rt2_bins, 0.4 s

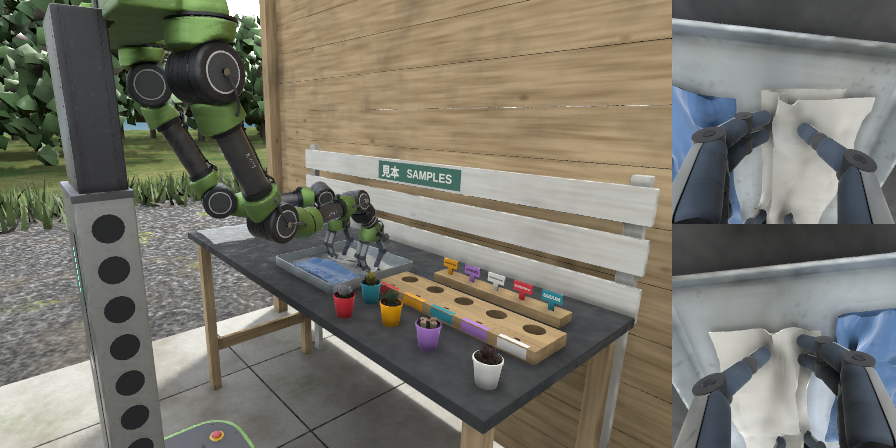R 646 -85 825, 0 0 -100, -100 -1 0, 28, tips 0 -23 146, 12 22 146, -12 22 147. L 643 90 825, 0 0 -100, 100 1 0, 29, tips 0 23 146, 12 -22 146, -12 -23 146. Base. Camera -246 -1122 1320, 57 78 -25, 81 -59 -1

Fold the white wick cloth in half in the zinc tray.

0 128 128 128 128 128 128 233 128 133 128 128 124 128 128 124 128 128 128 128 128 128 128 226 128 124 128 128 132 128 128 131 128 128 128 128
